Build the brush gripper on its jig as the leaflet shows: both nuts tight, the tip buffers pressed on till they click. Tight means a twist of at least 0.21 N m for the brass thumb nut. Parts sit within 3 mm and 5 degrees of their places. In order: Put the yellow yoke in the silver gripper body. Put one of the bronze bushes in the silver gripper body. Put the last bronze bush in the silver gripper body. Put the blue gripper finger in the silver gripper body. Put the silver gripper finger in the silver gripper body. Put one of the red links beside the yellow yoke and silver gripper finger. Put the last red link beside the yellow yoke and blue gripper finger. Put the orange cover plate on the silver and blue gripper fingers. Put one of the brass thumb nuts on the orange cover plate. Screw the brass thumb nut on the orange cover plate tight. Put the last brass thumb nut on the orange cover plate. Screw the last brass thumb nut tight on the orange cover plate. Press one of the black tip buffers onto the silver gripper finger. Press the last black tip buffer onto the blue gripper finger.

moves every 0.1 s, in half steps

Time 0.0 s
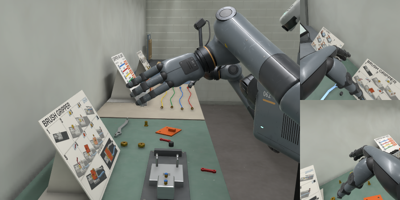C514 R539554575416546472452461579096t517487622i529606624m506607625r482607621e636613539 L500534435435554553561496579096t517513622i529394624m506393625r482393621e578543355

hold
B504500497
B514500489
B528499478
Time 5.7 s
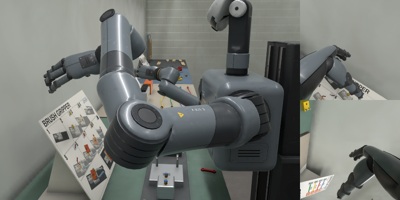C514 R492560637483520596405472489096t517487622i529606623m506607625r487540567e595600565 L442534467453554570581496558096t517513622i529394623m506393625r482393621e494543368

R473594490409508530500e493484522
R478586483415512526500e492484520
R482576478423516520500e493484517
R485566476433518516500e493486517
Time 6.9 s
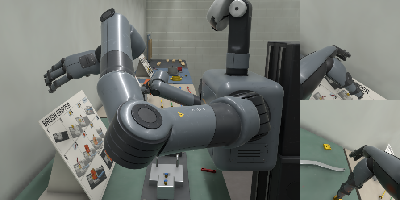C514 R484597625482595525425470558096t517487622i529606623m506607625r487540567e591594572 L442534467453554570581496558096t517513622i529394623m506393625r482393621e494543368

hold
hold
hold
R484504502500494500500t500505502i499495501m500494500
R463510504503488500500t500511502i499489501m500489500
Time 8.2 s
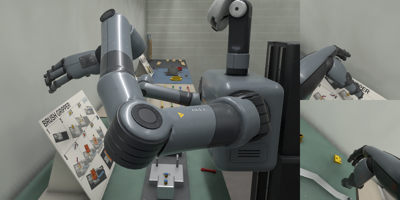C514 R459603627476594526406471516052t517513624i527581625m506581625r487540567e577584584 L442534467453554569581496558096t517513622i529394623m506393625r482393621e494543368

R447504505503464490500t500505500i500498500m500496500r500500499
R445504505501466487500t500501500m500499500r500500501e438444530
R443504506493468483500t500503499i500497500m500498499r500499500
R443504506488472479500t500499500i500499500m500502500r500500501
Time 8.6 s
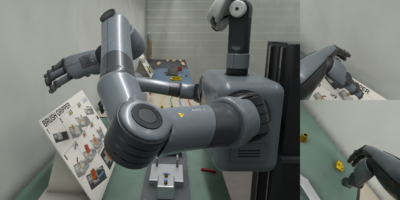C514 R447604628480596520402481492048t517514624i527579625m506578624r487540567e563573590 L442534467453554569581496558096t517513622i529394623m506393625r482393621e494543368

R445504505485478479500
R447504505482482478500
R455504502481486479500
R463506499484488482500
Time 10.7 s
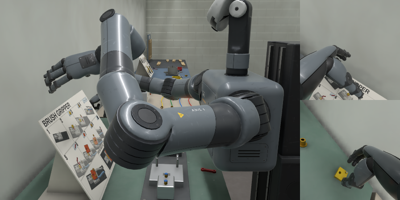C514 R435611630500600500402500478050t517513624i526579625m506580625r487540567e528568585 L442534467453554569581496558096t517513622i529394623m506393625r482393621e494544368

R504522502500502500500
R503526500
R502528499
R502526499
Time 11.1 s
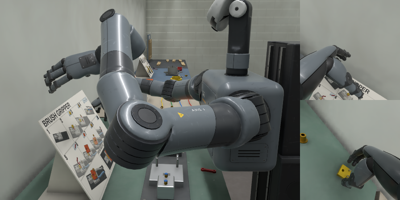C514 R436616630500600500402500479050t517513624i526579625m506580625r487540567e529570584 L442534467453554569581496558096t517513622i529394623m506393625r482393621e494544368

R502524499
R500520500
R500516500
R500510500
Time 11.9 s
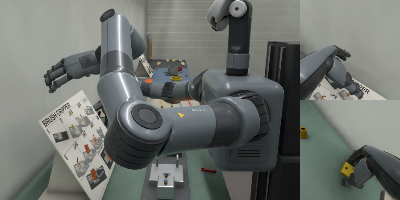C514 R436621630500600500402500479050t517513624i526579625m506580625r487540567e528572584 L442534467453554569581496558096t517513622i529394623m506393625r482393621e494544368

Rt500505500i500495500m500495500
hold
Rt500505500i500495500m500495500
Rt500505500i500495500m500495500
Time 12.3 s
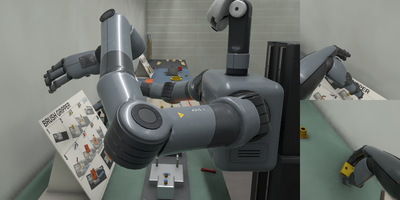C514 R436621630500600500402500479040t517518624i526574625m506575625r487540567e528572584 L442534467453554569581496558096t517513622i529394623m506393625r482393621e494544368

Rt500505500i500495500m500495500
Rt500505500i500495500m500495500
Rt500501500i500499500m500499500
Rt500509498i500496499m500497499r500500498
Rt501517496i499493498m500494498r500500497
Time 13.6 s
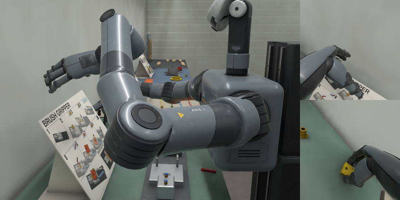C514 R436621630500600500402500479033t517522624i526571625m506571625r487540560e528572584 L442534467453554569581496558096t517513622i529394623m506393625r482393621e494544368

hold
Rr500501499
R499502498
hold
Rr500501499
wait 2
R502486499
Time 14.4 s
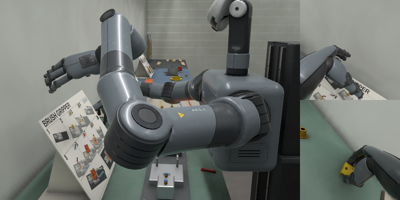C514 R435621630500600500402500479033t517522624i526571625m506571625r487542557e528572584 L442534467453554570581496558096t517513622i529394623m506393625r482393621e494544368

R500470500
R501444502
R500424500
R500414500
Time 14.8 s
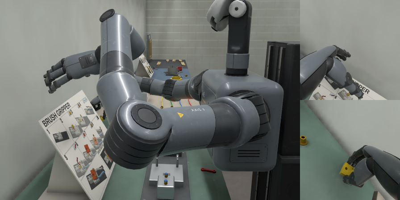C514 R436610630500600500402500479033t517522624i526571625m506571625r487542557e529569585 L442534467453554569581496558096t517513622i529394623m506393625r482393621e494544368

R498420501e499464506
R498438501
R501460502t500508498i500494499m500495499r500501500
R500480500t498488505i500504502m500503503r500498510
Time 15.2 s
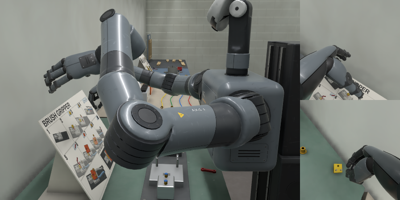C514 R436597630500600500402500479002t519542619i525560623m506560622r486542557e529563586 L442534467453554569581496558096t517513622i529394623m506393625r482393621e494543368

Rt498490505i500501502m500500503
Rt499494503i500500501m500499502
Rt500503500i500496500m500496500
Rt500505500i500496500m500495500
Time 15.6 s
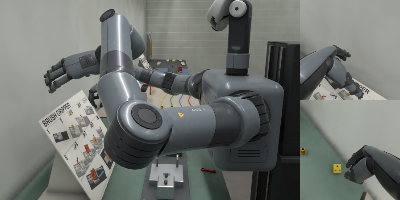C514 R436596630500600500402500479010t517534623i525560624m506560624r487540566e529562586 L442534467453554569581496558096t517513622i529394623m506393625r482393621e494543368

Rt500504500i500496500m500495500
Rt500503500i500496500m500495500
Rt500493500i501506500m500507500
Rt500486500i501513500m500515500
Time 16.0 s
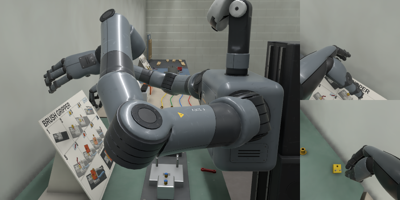C514 R435596630500600500402500479004t517537623i524557624m506556625r487540567e529563586 L442534467453554569581496558096t517513622i529394623m506393625r482393621e494543368

Rt500482500i502518500m500519500
Rt500485500i501514500m500515500
Rm500508500
Rt500496500
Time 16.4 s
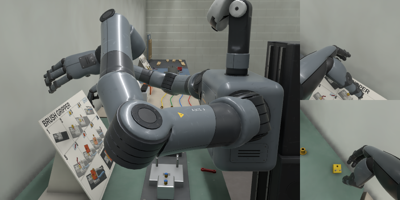C514 R435596630500600500402500479041t517518623i526575624m506576625r487540567e529563586 L442534467453554569581496558096t517513622i529394623m506393625r482393621e494543368

hold
hold
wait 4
R499506498500508500500t500497500i500503500m500503500
R496512498500516500500
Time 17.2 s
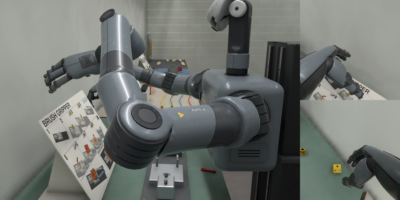C514 R435596630500600500402500481044t517516623i526577624m506577625r487540567e529563586 L442534467453554569581496558096t517513622i529394623m506393625r482393621e494543368

R495518496500522500500
R494518495500528500500m500501500
R494520495500532500500i500501500
R494518495500536500500
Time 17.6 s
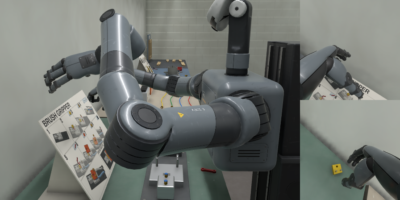C514 R434600629500600500400500500049t517514623i526579624m506579625r487540567e534566588 L442534467453554570581496558096t517513622i529394623m506393625r482393621e494543368

R494516495502538499500
R495516496503538500500
R495514496501538502500
R495514496500538500500
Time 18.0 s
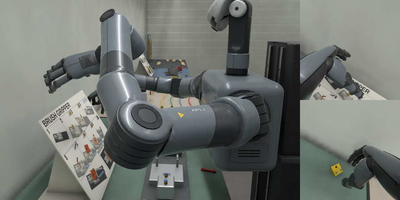C514 R432604628500600500404500528049t517514623i527580624m506579625r487540567e538568588 L442534467453554569581496558096t517513622i529394623m506393625r482393621e494543368

R492512496500538500500
R490512493502538499500
R487510489502536499500
R485512489501536502500
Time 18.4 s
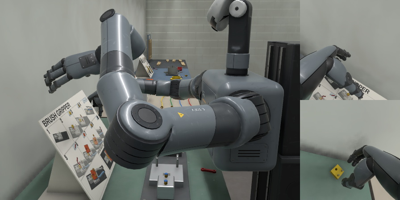C514 R430606627500600500416500554049t517514623i527580624m506579625r487540567e537570588 L442534467453554569581496558096t517513622i529394623m506393625r482393621e494543368

R486514490501534502500e483508493
R489518491502528499500
R494522495502518499500
R499522498500508500500
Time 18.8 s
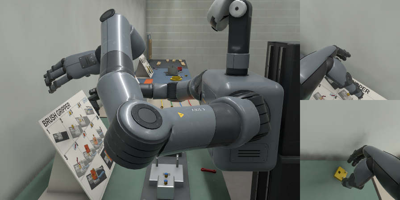C514 R428610625500600500428500570049t517514623i527580624m506579625r487540567e533572586 L442534467453554569581496558096t517513622i529394623m506393625r482393621e494543368

R502514499
hold
hold
hold
R500506500
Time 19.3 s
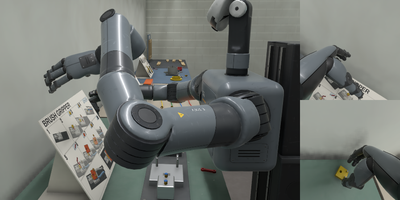C514 R428612625500600500429500570049t517514623i527580624m506579625r487540567e534573586 L442534467453554570581496558096t517513622i529394623m506393625r482393621e494543368

R500512500
R502520499
R502522499
R502522499
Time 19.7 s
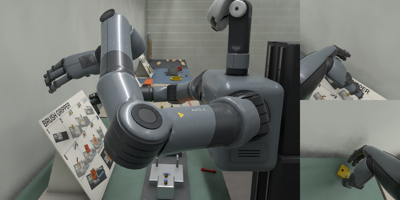C514 R428616625500600500429500570049t517514623i527580624m506579625r487540567e534574585 L442534467453554569581496558096t517513622i529394623m506393625r482393621e494543368

R500520500
R500518500
R500516500
R500510500
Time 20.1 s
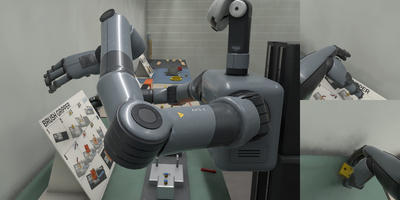C514 R428620625500600500429500570049t517514623i527580624m506579625r487540567e534576585 L442534467453554569581496558096t517513622i529394623m506393625r482393621e494543368

R500506500
R502504499
R502502499
hold
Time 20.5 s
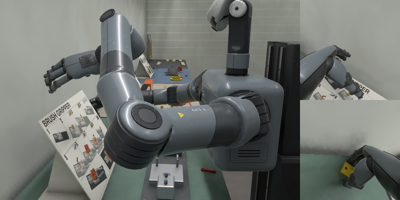C514 R428621625500600500429500570049t517514623i527580624m506579625r487540567e534576584 L442534467453554569581496558096t517513622i529394623m506393625r482393621e494543368

Rt500503500i500497500m500497500
Rt500505500i500495500m500495500
Rt500505500m500495500
Rt500504500i500495500m500495500
Rt500504500i500496500m500495500
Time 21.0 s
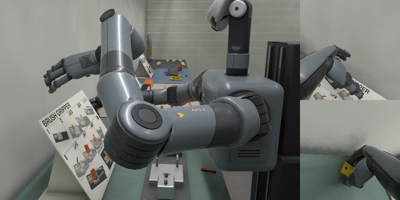C514 R428621625500600500429500570039t517519623i526574624m506574625r487540567e534576585 L442534467453554569581496558096t517513622i529394623m506393625r482393621e494543368

Ri500496500m500495500
Rt500499500i500496500m500498500
Rt500502500i500499500
Rt501511498i500497499m500496498r500500498
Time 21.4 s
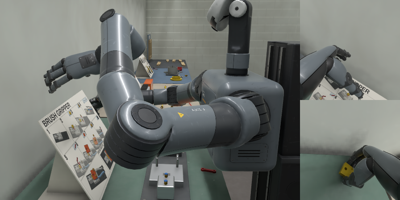C514 R428621625500600500429500570036t517518624i526571625m506571625r487540567e534576585 L442534467453554569581496558096t517513622i529394623m506393625r482393621e494543368

Rt502519496i500494498m500492497r500500497
Rt502520495i499492498m500491497
Ri499491498m500490497r500500497
Rr500500497
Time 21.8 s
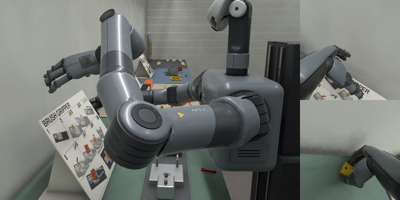C514 R428621625500600500429500570033t517522623i526571624m506571624r487540563e534576585 L442534467453554569581496558096t517513622i529394623m506393625r482393621e494543368

Rt501518496i499490498r500500497
Rr500500497
hold
Rr500501497
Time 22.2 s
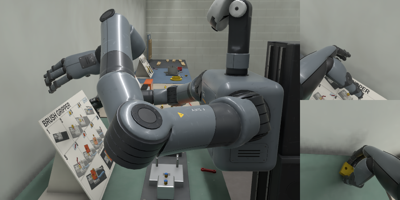C514 R428621625500600500429500570033t517522623i526571624m506571624r487540560e534576584 L442534467453554569581496558096t517513622i529394623m506393625r482393621e494543368

R500496500
R500484500
R500468500r500501499
R500444500
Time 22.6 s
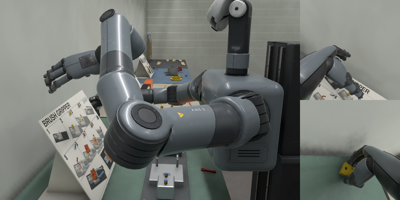C514 R428619625500600500429500570033t517522623i526571624m506571624r487541558e534575585 L442534467453554569581496558096t517513622i529394623m506393625r482393621e494543368

R500426500
R498416501
R498420501
R500438500
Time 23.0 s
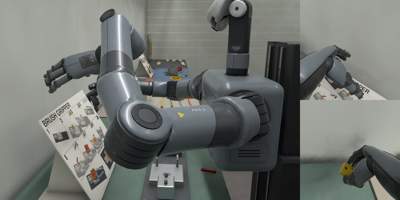C514 R428601625500600500429500570033t517522623i526571624m506571624r487542557e533569586 L442534467453554569581496558096t517513622i529394623m506393625r482393621e494543368

R500458500
R500478500
hold
hold
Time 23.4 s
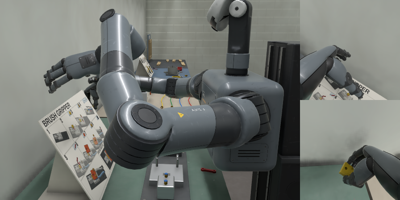C514 R428596625500600500429500570033t517522623i526571624m506571624r487542557e532567587 L442534467453554569581496558096t517513622i529394623m506393625r482393621e494543368

Re500492503
R500492500e501486502 L500492500e500492500
R500478500e500476500 L500480500e500480500
R502464499e500466500 L502466499e500466500
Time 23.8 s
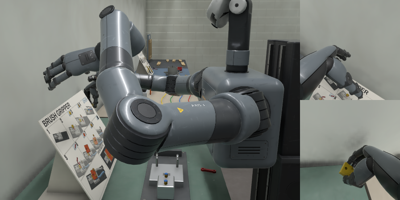C514 R428594625500600500429500570033t517522623i526571624m506571624r487542557e532564587 L441532467453554569581496558096t517513622i529394623m506393625r482393621e493541368

R502454499e500456500 L502454499e500456500
R502444499e498450501 L502444499e500450503
R500442500e498450501 L502442499e500448503
R500454500e497458500 L500454500e500456500
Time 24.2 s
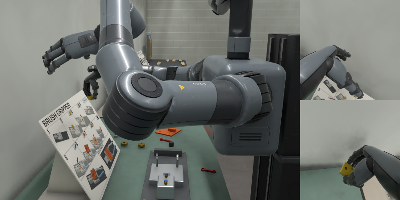C514 R428581625500600500429500570033t517522623i526571624m506571624r487542557e532554587 L442519467453554569581496558096t517513622i529394623m506393625r482393621e493531368

R500458500e499458498 L500458500e500458500
R500456500e500454500 L500456500e500456500
R500454500e500454500 L500454500e500456500
R502456499e500456500 L502458499e500456500
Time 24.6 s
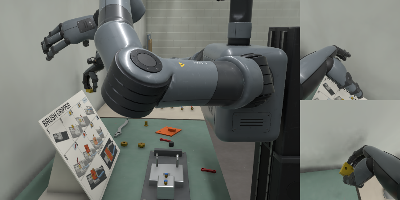C514 R428572625500600500429500570033t517522623i526571624m506571624r487542557e532545587 L442510467453554570581496558096t517513622i529394623m506393625r482393621e493522368

R502456499e500456500 L502456499e502456499
R500458500e500456500 L500458500e502456499
R499464498e500460500 L500464500e502460499
R500476500e500470500 L500478500e500472497
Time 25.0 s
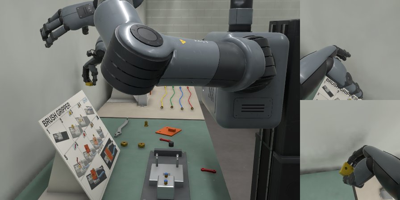C514 R428564625500600500429500570033t517522623i526571624m506571624r487542557e532536587 L442502467453554569581496558096t517513622i529394623m506393625r482393621e493512368

hold
hold
hold
hold
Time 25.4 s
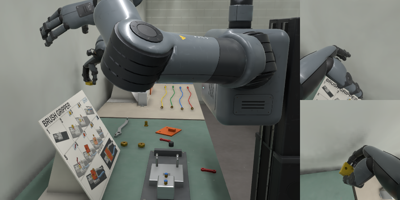C514 R428564625500600500429500570033t517522623i526571624m506571624r487542557e532534587 L442501467453554569581496558096t517513622i529394623m506393625r482393621e494511368

hold
B498500500
B489500500
R502498499 L502498499 B474500500
